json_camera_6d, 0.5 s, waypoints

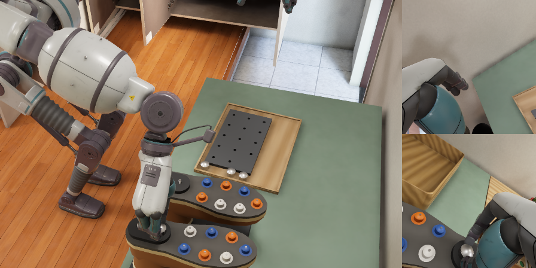R -90 197 1038, 1 73 69, -31 66 -69, 7, tips 18 38 152, 25 75 154, 9 55 79. L 188 -383 1432, 0 73 69, -97 -18 19, 119, tips 22 14 152, 30 -130 154, 6 -130 154. Base. Camera 1052, 0 -73 -69
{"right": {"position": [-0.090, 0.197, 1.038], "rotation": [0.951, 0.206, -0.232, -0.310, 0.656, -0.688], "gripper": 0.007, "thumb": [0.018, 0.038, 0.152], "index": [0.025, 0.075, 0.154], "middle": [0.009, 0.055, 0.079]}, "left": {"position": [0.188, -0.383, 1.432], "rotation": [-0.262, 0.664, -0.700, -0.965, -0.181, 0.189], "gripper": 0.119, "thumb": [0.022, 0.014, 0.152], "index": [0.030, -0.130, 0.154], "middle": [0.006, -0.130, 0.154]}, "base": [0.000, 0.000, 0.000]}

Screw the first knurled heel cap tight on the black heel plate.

{"right": {"position": [-0.090, 0.195, 1.037], "rotation": [0.897, 0.294, -0.330, -0.442, 0.620, -0.649], "gripper": 0.000, "thumb": [0.029, 0.060, 0.145], "index": [0.029, 0.052, 0.145], "middle": [0.009, 0.055, 0.079]}, "left": {"position": [0.187, -0.384, 1.432], "rotation": [-0.262, 0.664, -0.700, -0.965, -0.181, 0.190], "gripper": 0.119, "thumb": [0.022, 0.014, 0.152], "index": [0.030, -0.130, 0.154], "middle": [0.006, -0.130, 0.154]}, "base": [0.000, 0.000, 0.000]}
